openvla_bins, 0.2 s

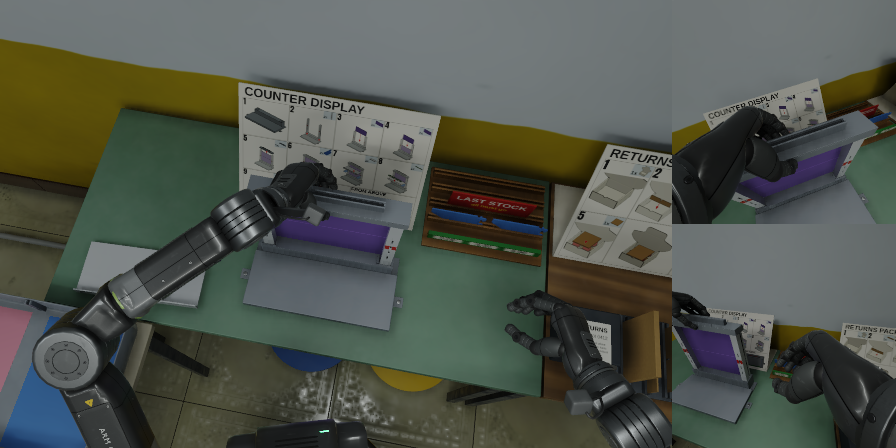R 288 152 846, -58 -4 81, 24 -96 12, 18, tips 15 30 124, 21 64 126, 3 64 125, -12 65 122, -28 67 110. L -17 -41 940, 44 32 84, -16 95 -28, 38, tips 15 -23 125, 21 -76 126, 4 -75 126, -12 -84 122, -28 -86 109. Base. Camera 1163, 2 -37 -93

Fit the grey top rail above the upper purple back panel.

128 128 128 128 128 128 49 128 128 128 128 128 128 128 128 128 128 128 128 128 128 128 128 129 132 128 128 128 62 128 128 128 128 128 128 128 128 128 128 128 128 128 128 128 128 128 128
